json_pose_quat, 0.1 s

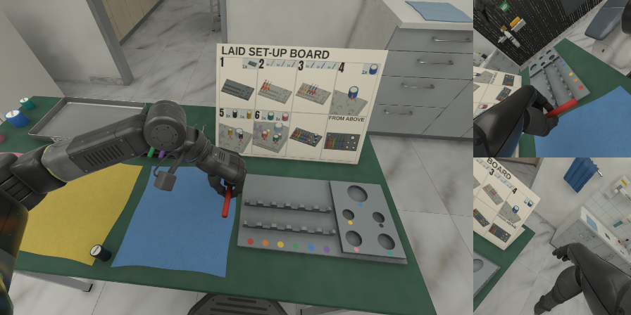R 409 -456 265, 0 0 -100, 100 0 0, 96, tips 15 -12 123, 21 106 124, 4 106 125, -13 107 122, -28 104 102. L 342 52 60, -4 -1 -100, -4 100 0, 0, tips 15 -42 123, 17 -52 124, 6 -45 63, -10 -43 56, -22 -41 51. Base. Head 6 49. Camera 92 6 518, 62 7 -78, 10 -100 -1
{"right": {"position": [0.409, -0.456, 0.265], "rotation": [0.000, 0.707, 0.707, 0.002], "gripper": 0.096, "thumb": [0.015, -0.012, 0.123], "index": [0.021, 0.106, 0.124], "middle": [0.004, 0.106, 0.125], "ring": [-0.013, 0.107, 0.122], "little": [-0.028, 0.104, 0.102]}, "left": {"position": [0.342, 0.052, 0.060], "rotation": [0.021, 0.019, -1.000, 0.002], "gripper": 0.000, "thumb": [0.015, -0.042, 0.123], "index": [0.017, -0.052, 0.124], "middle": [0.006, -0.045, 0.063], "ring": [-0.010, -0.043, 0.056], "little": [-0.022, -0.041, 0.051]}, "base": [0.000, 0.000, 0.000], "head": [0.098, 0.850]}

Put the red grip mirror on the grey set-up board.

{"left": {"position": [0.335, 0.022, 0.058], "rotation": [0.025, 0.025, -0.999, 0.002], "thumb": [0.016, -0.049, 0.120], "index": [0.018, -0.046, 0.121], "little": [-0.021, -0.041, 0.051]}, "head": [0.101, 0.849]}
